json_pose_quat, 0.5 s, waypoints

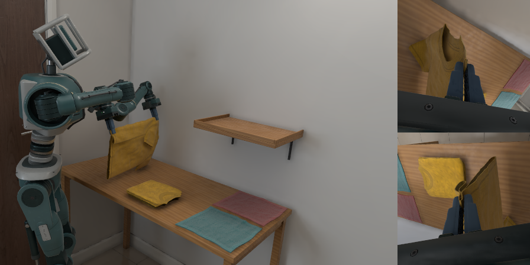R 295 113 310, 28 -25 -93, -68 63 -38, 4. L 571 448 311, 33 -20 -92, 71 -59 38, 4. Base. Camera 236 -1571 754, 29 93 -24, 96 -27 8
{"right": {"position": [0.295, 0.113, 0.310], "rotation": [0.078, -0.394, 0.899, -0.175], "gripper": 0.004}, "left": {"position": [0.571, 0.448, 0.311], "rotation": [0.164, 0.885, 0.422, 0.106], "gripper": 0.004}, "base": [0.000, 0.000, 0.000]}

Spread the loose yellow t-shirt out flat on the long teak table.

{"right": {"position": [0.312, 0.108, 0.346], "rotation": [0.130, -0.448, 0.859, -0.212], "gripper": 0.002}, "left": {"position": [0.527, 0.486, 0.347], "rotation": [0.209, 0.835, 0.489, 0.142], "gripper": 0.002}}
